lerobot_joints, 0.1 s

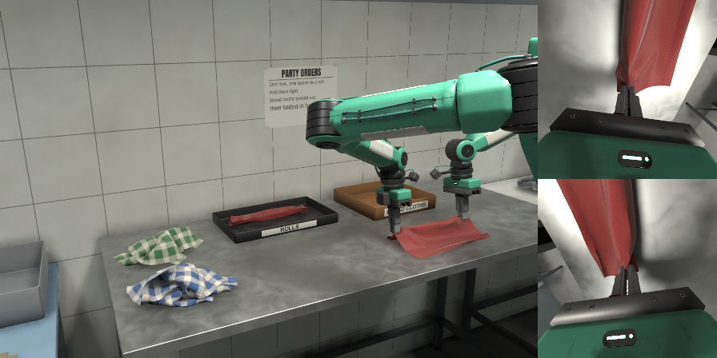R joints 79 35 -111 103 84 -68 -14, 487 -147 52, -15 1 -99, 98 -11 -16, 4. L joints 79 28 -109 96 86 -71 -29, 520 108 52, -15 1 -99, -98 13 15, 2. Torso joints 781. Base. Camera -411 1031 567, 85 -46 -27, -48 -88 -3
{"right_j1.pos": 79.4, "right_j2.pos": 35.3, "right_j3.pos": -110.8, "right_j4.pos": 103.3, "right_j5.pos": 83.5, "right_j6.pos": -68.4, "right_j7.pos": -14.5, "right_grip.pos": 3, "left_j1.pos": 79.0, "left_j2.pos": 28.2, "left_j3.pos": -109.0, "left_j4.pos": 95.5, "left_j5.pos": 85.6, "left_j6.pos": -70.9, "left_j7.pos": -29.0, "left_grip.pos": 2, "t1.pos": 780.8, "forward.pos": 0.0, "left.pos": 0.0, "turn_left.pos": 0.0}

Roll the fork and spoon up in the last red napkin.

{"right_j1.pos": 79.7, "right_j2.pos": 34.6, "right_j3.pos": -109.3, "right_j4.pos": 100.0, "right_j5.pos": 89.9, "right_j6.pos": -71.3, "right_j7.pos": -19.6, "right_grip.pos": 5, "left_j1.pos": 79.3, "left_j2.pos": 27.2, "left_j3.pos": -107.6, "left_j4.pos": 92.4, "left_j5.pos": 90.6, "left_j6.pos": -74.1, "left_j7.pos": -32.0, "left_grip.pos": 3, "t1.pos": 780.8, "forward.pos": 0.0, "left.pos": 0.0, "turn_left.pos": 0.0}
